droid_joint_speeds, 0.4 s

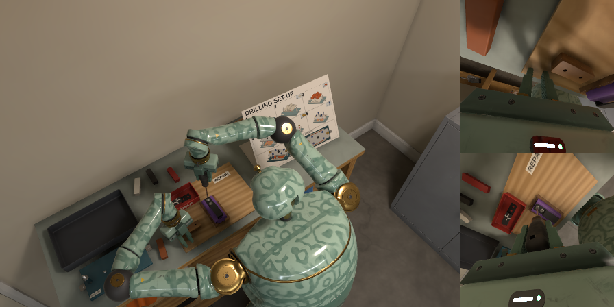R joints 143 -9 -96 66 -89 115 -100, 459 108 199, 0 2 -100, -69 -72 -1, 33. L joints 124 66 -105 125 -99 117 33, 359 267 24, -40 -10 -91, 24 -97 0, 18. Torso joints 188. Base. Camera -222 366 1269, 53 -29 -79, -55 -83 -6

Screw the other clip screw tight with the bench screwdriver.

[-0.03, 0.00, 0.00, 0.02, -0.01, -0.02, -1.06, 1.00, 0.00, 0.00, 0.00, 0.00, 0.00, 0.00, 0.00, 0.84, 0.000, 0.000, 0.000, 0.000]
